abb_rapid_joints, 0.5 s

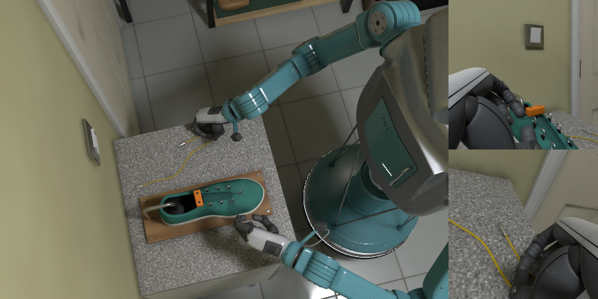R joints 29 21 -24 106 0 -87 75, 561 -233 -4, 24 24 -94, 72 -70 0, 0, tips 18 40 106, 20 50 107, 7 45 63. L joints 40 37 -38 109 61 -32 33, 540 52 146, 13 -79 -60, -87 19 -45, 7, tips 18 -31 107, 18 -62 108, 6 -43 74. Torso joints 302. Base. Camera 656 273 1400, -9 -30 -95, -94 33 -2
T_ROB_R: MoveAbsJ [29.3,20.9,-23.6,105.7,-0.4,-87.0,74.9], vmax, fine, tool0;
T_ROB_R: g_MoveTo 0.0;
T_ROB_R: Set_thumb [17.6,40.1,106.4];
T_ROB_R: Set_index [20.4,50.1,107.4];
T_ROB_R: Set_middle [6.7,44.7,62.9];
T_ROB_L: MoveAbsJ [40.2,36.9,-38.1,109.0,60.5,-31.5,33.4], vmax, fine, tool0;
T_ROB_L: g_MoveTo 6.6;
T_ROB_L: Set_thumb [18.2,-31.3,106.6];
T_ROB_L: Set_index [18.1,-62.4,107.6];
T_ROB_L: Set_middle [6.4,-43.4,73.9];
Set_torso [302.2];
Set_base [0.0,0.0,0.0];

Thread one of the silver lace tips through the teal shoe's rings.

T_ROB_R: Set_thumb [18.4,45.2,104.0];
T_ROB_R: Set_index [20.3,45.7,105.2];
T_ROB_R: Set_middle [6.6,44.7,63.6];
T_ROB_L: g_MoveTo 6.8;
T_ROB_L: Set_thumb [18.3,-31.2,106.6];
T_ROB_L: Set_index [18.1,-62.9,108.0];
T_ROB_L: Set_middle [6.3,-43.5,74.0];
